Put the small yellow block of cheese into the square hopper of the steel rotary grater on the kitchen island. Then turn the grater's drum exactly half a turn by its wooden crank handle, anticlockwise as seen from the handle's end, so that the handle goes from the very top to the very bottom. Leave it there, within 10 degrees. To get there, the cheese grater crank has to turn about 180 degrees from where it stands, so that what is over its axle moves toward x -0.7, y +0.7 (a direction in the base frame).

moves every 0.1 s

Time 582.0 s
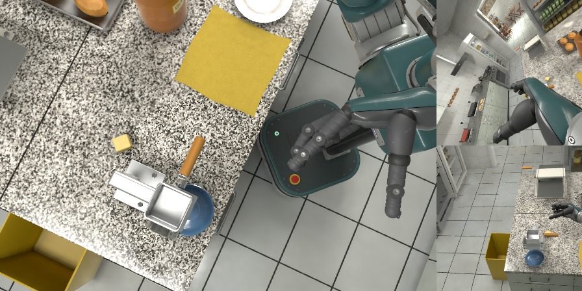C583 R534613256457518412418533547096t515488623i521606624m504606625r487607622l472604602e537616352

R502500499
R502498499
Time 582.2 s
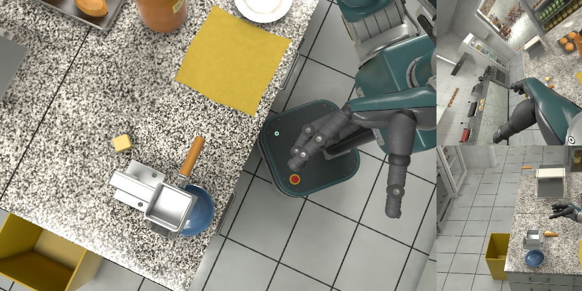C583 R534613256457518412418533547096t515488623i521606624m504606625r487607622l472604602e537616352

R502492499e500492500
R502483499e500483500
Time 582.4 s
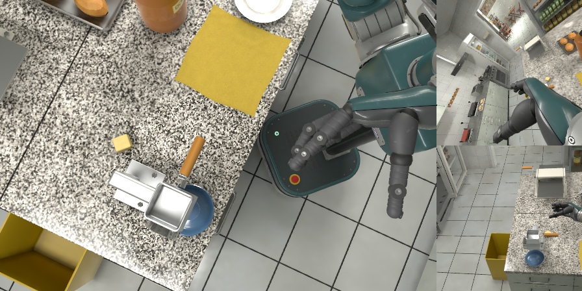C583 R533611256457518412418533547096t515488623i521606624m504606625r487607622l472604602e537615352

R502476499e500478500
R502474499e501478500
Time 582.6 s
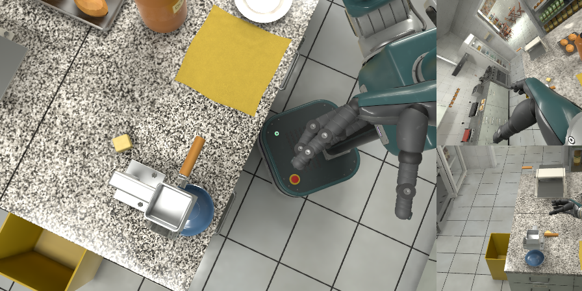C583 R533605256457518412418533547096t515488623i521606624m504606625r487607622l472604602e537610352

R502475499e501478500
R502478499e500478500
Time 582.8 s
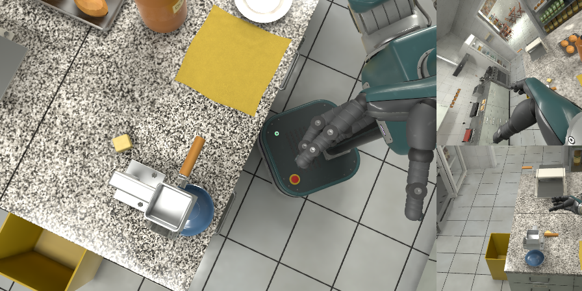C583 R533600256457519412418534547096t515488623i521606624m504606625r487607622l472604602e537605352

R502479499e499478500
R502478499e499478500
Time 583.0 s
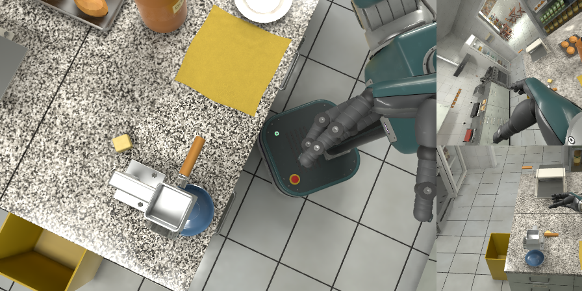C583 R533597256457519412418533547096t515488623i521606624m504606625r487607622l472604602e537601352

R502477499e500478501
R502479499e500479501
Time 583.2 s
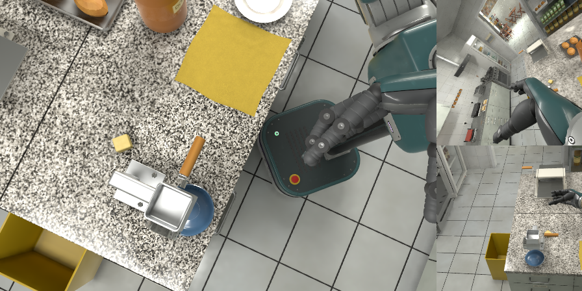C583 R533591256457519412418533547096t515488623i521606624m504606625r487607622l472604602e537596352

R502485499e499480501
R502493499e498487501
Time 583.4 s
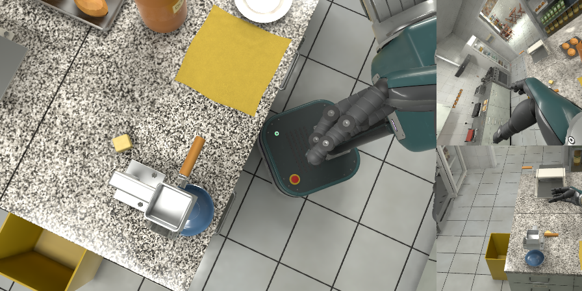C583 R533588256457518412418533547096t515488623i521606624m504606625r487607622l472604602e537592352

R502498499
hold
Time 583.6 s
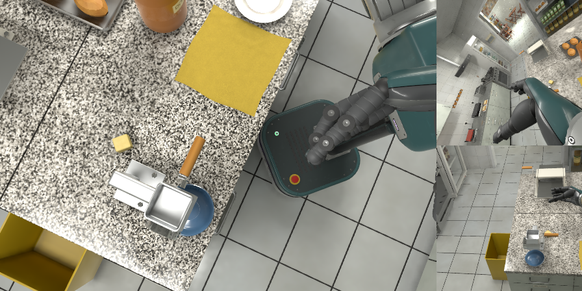C583 R533588256457518412418533547096t515488623i521606624m504606625r487607622l472604602e536590352

hold
hold
hold
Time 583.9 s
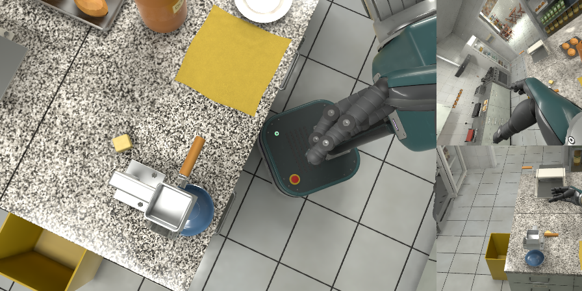C583 R533588256457518412418533547096t515488623i521606624m504606625r487607622l472604602e537591352

Ri499500500m500495500r500499500
Ri497500500m500471496r500482501l500495503
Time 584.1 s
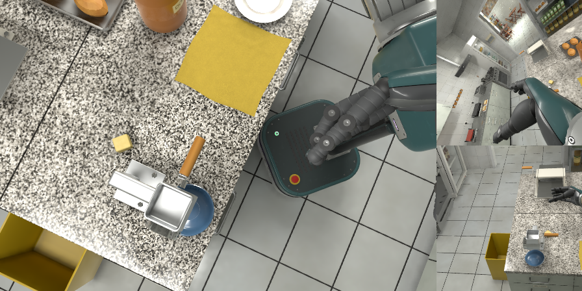C583 R534588256457518412418533547096t515488623i521606624m504603625r487606622l472604602e537591352

Ri495500500m501446477r501452490l503467506
Ri495500500m502447460r502437461l507440489
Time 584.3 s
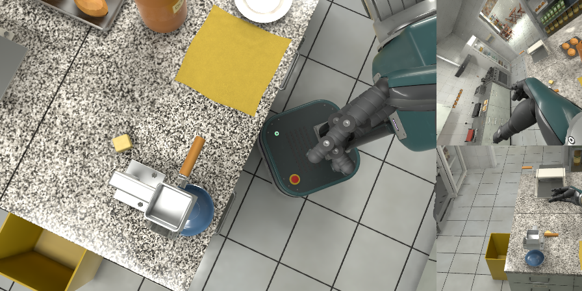C583 R533588256457518412418533547087t515488623i518605624m504576620r488586622l473595607e537591352

Rm502468455r502455449l507442460
Rr501481461l502469454
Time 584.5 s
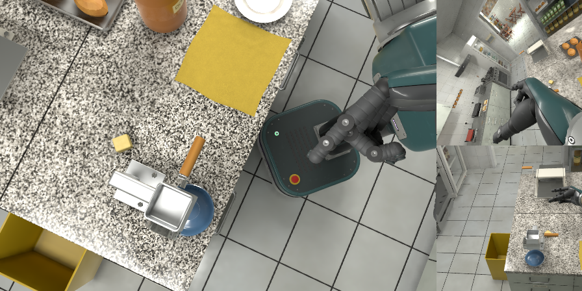C583 R533588256457518412418533547072t515488623i515605624m506545582r489540579l478539581e537591352

Rm501498487r501498480l501494469
Rm500499496l500501491
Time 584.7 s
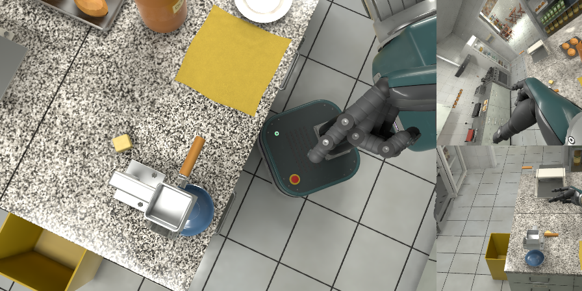C583 R534588256457518412418533547072t515488623i515605624m506544575r490540570l478539563e537591352

Rr500500495l501500496
R500501498t500503501i500491502
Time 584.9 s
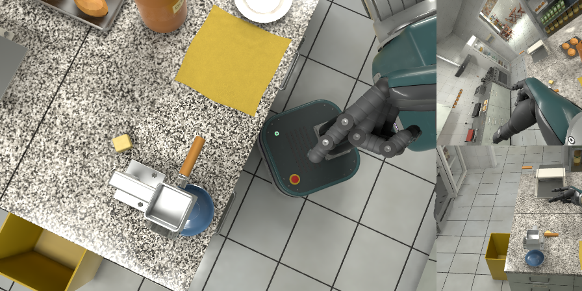C583 R533588256457518412418533547071t515488623i515605624m506544574r490540567l478539561e537591352

R493507495501499501500t500509502i500486502
R485513490502497501500t500511501i500484501
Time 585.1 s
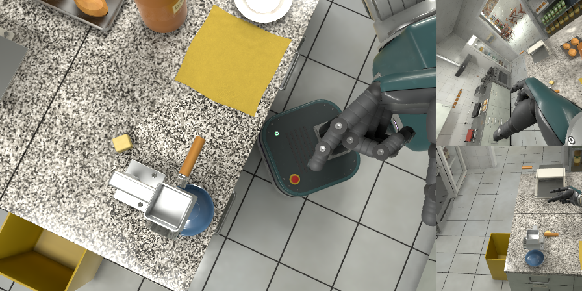C583 R532589255457519412418533547064t515491624i515597625m506543574r490540566l479539560e535591352

R476520487503495501500t500512501i500488500
R470527486504494502500t500510500i500496500
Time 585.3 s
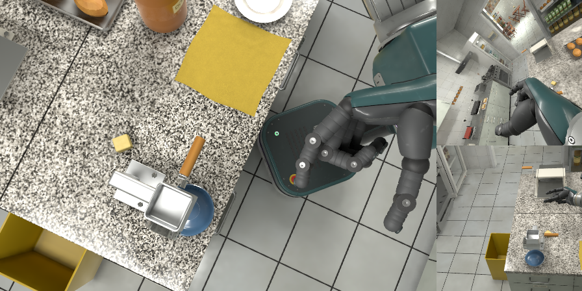C583 R526595252461521410416531544049t515501625i515587625m506543574r490540566l479539560e531593352

R465533486504493502500t500501500i500499500
R464537488504493502500t500510500i501487499m500500499r500501498l500501498
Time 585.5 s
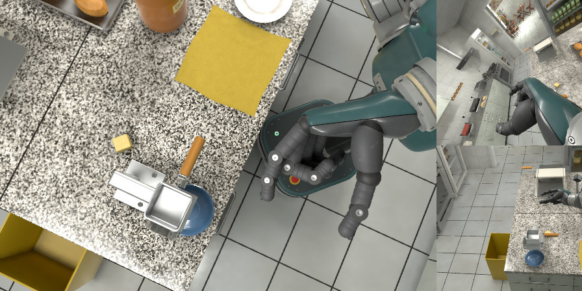C583 R518602249465523409413528540047t515503625i515587626m506543574r490540566l479539560e525598353

R464540492504493502500t500501500i500499500m500500501r500501500l500501500
R465542496505492502500t500502500m500500501
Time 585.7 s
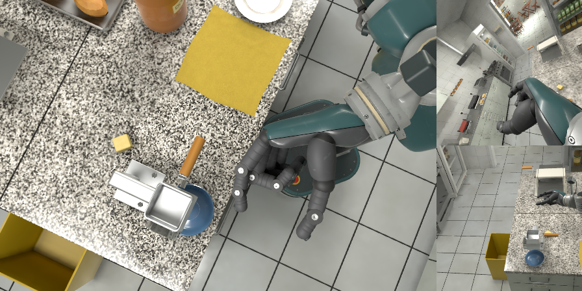C583 R512608248468525408411527538039t515507625i516579625m506543574r490540565l478539559e519603354

R467544500505492502500t500503500i499500500m500500501r500500501e476530519
R468545504505492502500t500502500i500502500e479531522
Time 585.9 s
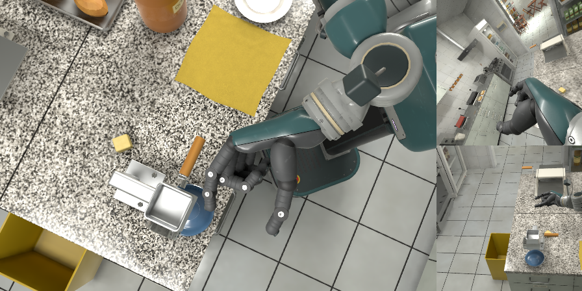C583 R504618248474528408409524533042t515506625i515584626m506543575r490541566l478540560e514610358

R470546507505492502500e481533524
R472546510505492502500
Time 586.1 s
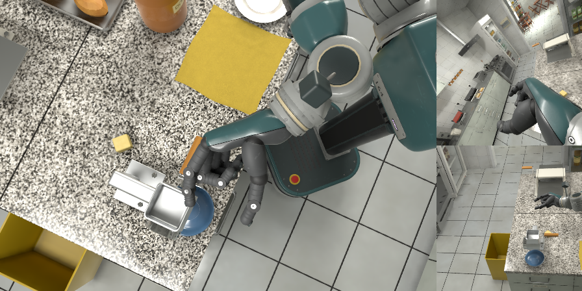C583 R496630250480531407406521527041t515508625i515585626m506543575r490540566l478540560e510616363

R473546512504492502500
R474546515504493502500
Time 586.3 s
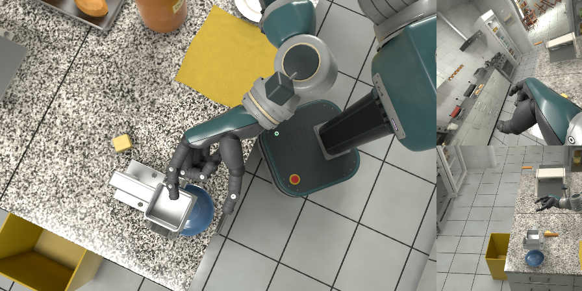C583 R492637252484533407405519524041t515508625i515586626m506543575r490540566l478540560e507624368

R476547517505493502500
R477547518505493502500e499534531
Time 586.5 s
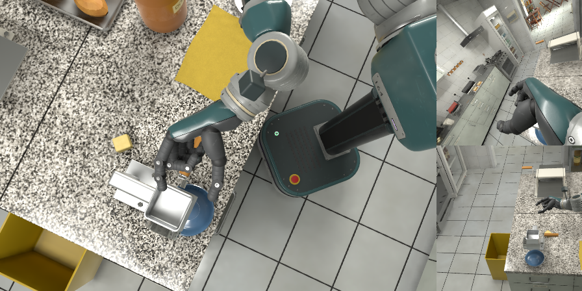C583 R485650256489537408403517518041t515508625i515586626m506543575r490540566l478540560e505632374

R478547519504492502500e503532532
R479546521504492503500
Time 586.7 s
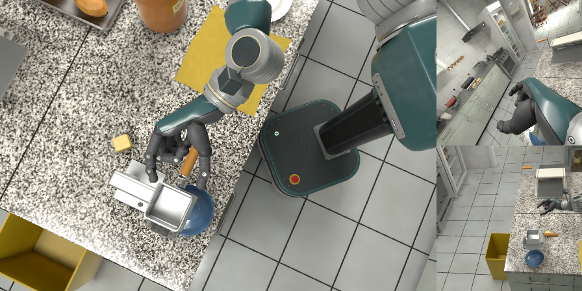C583 R480660260494539408402515513041t515508625i515586626m506543575r490540566l478540560e505638381

R480547522505493503500
R480547523505493502500
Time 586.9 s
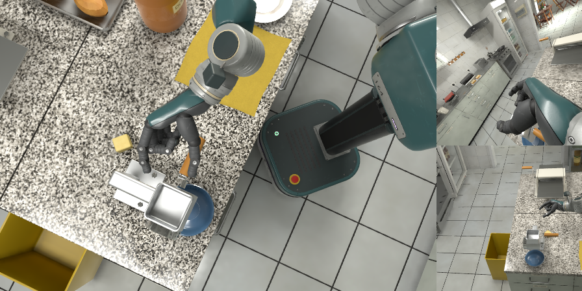C583 R476670265498543410401512509041t515508625i515586626m506543575r490540566l478540560e507645386

R480546523504493502500
R480546523504493503500e512520522
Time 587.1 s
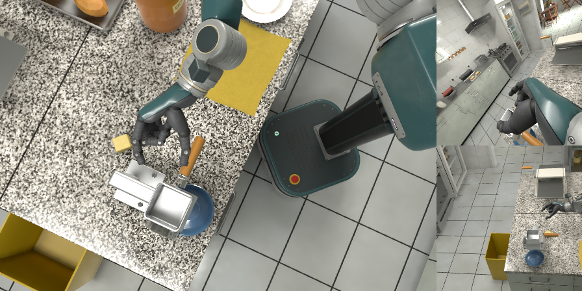C583 R471680270502545411401511503041t515508625i515586626m506543575r490540566l478540560e509651392

R481546523504493503500
R481546522505493503500
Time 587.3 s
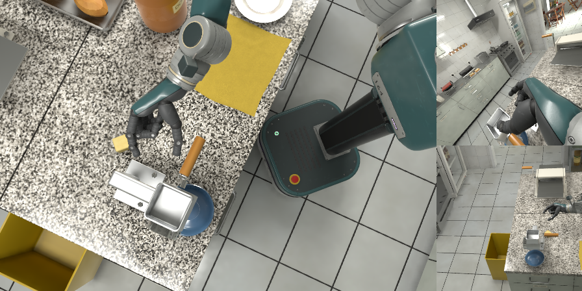C583 R467690275505548412400509498041t515508625i515586626m506543575r490540566l478540560e511654395

R481547522505494502500
R480547522504494502500
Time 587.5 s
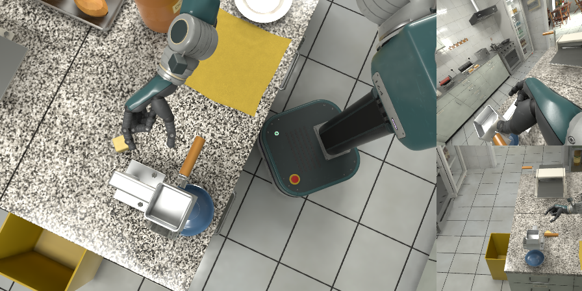C583 R464697279508550414400507495041t515508625i515586626m506543575r490540566l478540560e512657397

R480547522504494503500
R480547522504493503500
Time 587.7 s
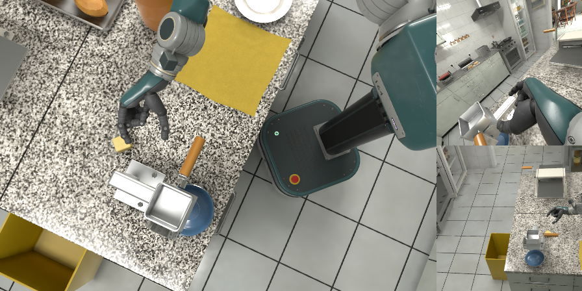C583 R459707284511553416401506491041t515508625i515586626m506543575r490540566l478540560e512660398

R480547520504493503500
R479547519505494503500
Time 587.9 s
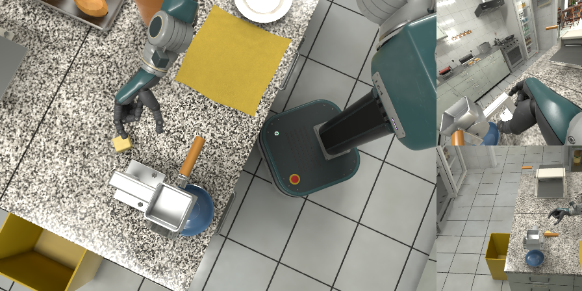C583 R454720289515556419401504484041t515508625i515586626m506543575r490540566l478540560e511661397

R478548518505494503500
R477547516504494503500
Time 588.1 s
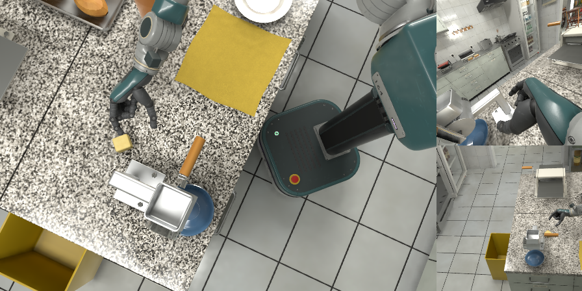C583 R449730293518559421402502480041t515508625i515586626m506543575r490540566l478540560e509662394

R476547514504494503500
R476547513505494503500e479509469
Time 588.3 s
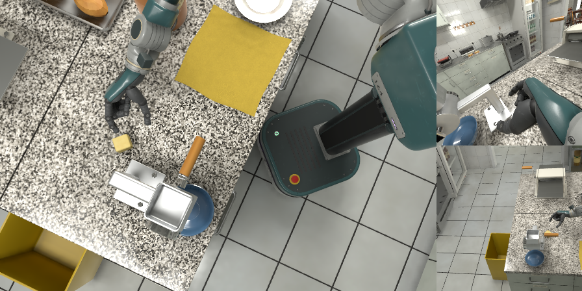C583 R444740296520562424403501475041t515508625i515586626m506543575r490540566l478540560e505665389

R475545511505494502500
R475542508505494502500
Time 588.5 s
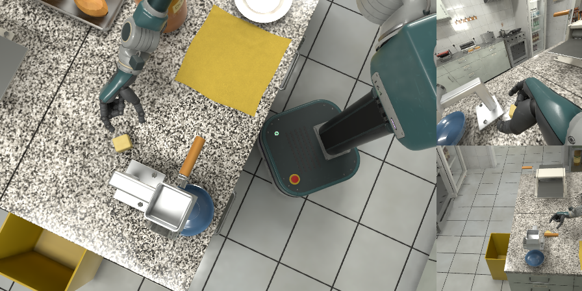C583 R438750299523564427404501471041t515508625i515586626m506543575r490540566l478540560e501667381

R479536504504495502500
R484528502503496502500
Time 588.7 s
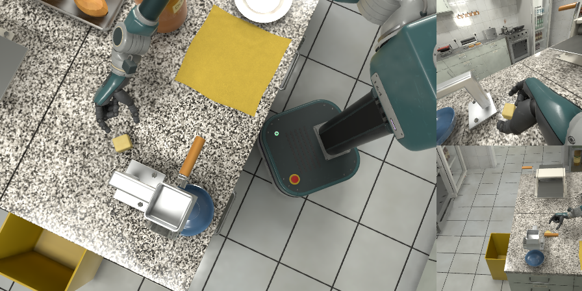C583 R435756300525566429405501468041t515508625i515586626m506543575r490540566l478540560e498671374

R489519502502497502500
R493513501
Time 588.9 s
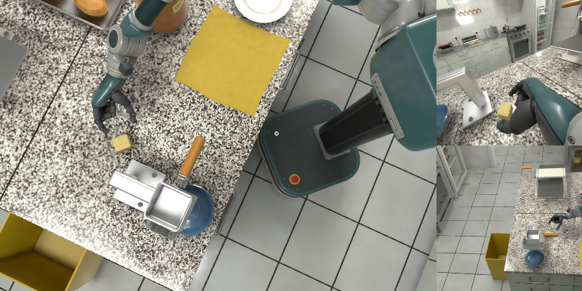C583 R431761300526568431406500465041t515508625i515586626m506543575r490540566l478540560e496675370

R497506500
hold
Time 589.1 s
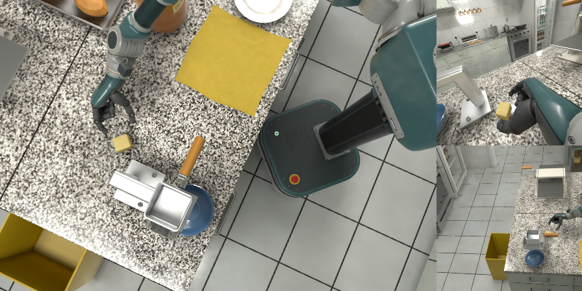C583 R431763300526568431406500465041t515508625i515586626m506543575r490540566l478540560e496677368

hold
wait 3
R503498499
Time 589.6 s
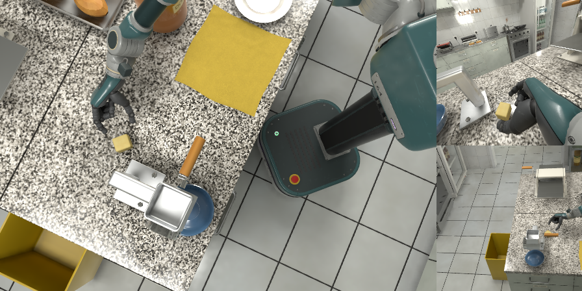C583 R431762300525568431406500465041t515508625i515586626m506543575r490540566l478540560e496677368

hold
hold
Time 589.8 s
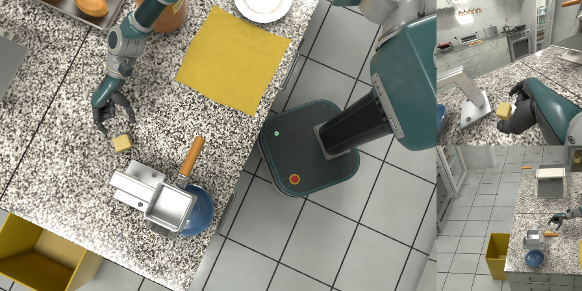C583 R431762300525568431406500465041t515508625i515586626m506543575r490540566l478540560e496676368

hold
R501507495501500500500
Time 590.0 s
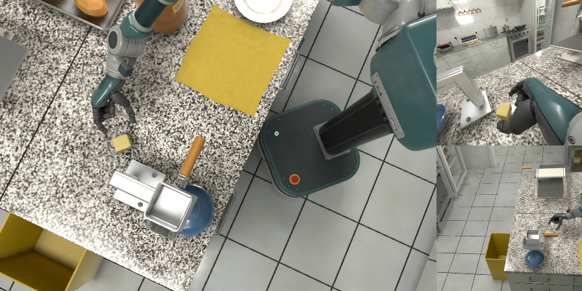C583 R431762300525568431406500465041t515508625i515586626m506543575r490540566l478540560e496676368

R499515489
R498522483
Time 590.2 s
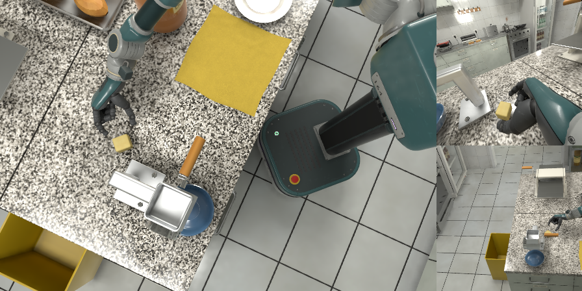C583 R431764299525568431406500465041t515508625i515586626m506543575r490540566l478540560e496679366

R498525481
R500524484
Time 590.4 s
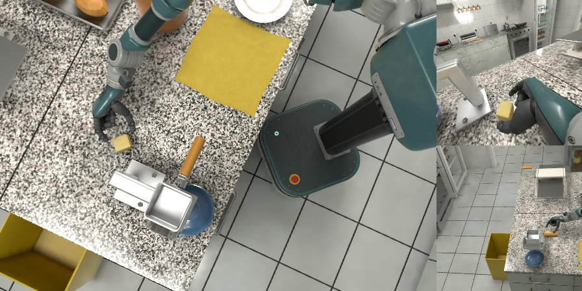C583 R429771295526568432406500465041t515508625i515586626m506543575r490540566l478540560e495684360

R500520488
R501515493
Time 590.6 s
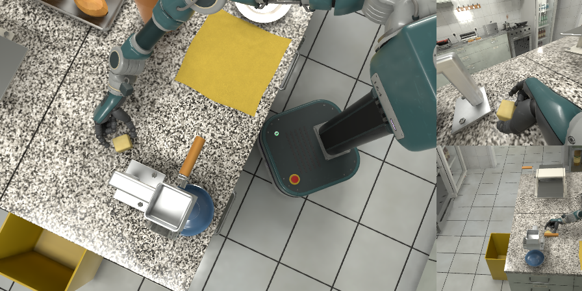C583 R429775292526568432406500465041t515508625i515586626m506543575r490540566l478540560e496689356

R502510496
R502505498
